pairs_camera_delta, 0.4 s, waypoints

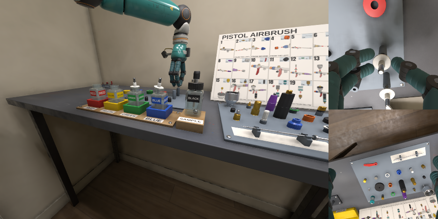R 245 -148 4, 0 94 35, -83 -20 53, 126, tips 0 -75 146, 12 74 147, -12 74 147. L 63 -120 486, 0 94 34, 53 -29 80, 22, tips 0 19 146, 12 -19 146, -12 -20 146. Base. Head 34 20. Camera 122, 0 -94 -35

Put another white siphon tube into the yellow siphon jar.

R: position x=+0 y=+0 z=+0 | L: position x=+0 y=+0 z=+0 rotation rx=+0.0 ry=-0.7 rz=-0.3 grip=-7 thumb thumb_x=+0 thumb_y=-4 thumb_z=-2 index index_x=+0 index_y=+3 index_z=-1 middle middle_x=+0 middle_y=+2 middle_z=+0 | base forward=+0 left=+0 turn_left=+0.0
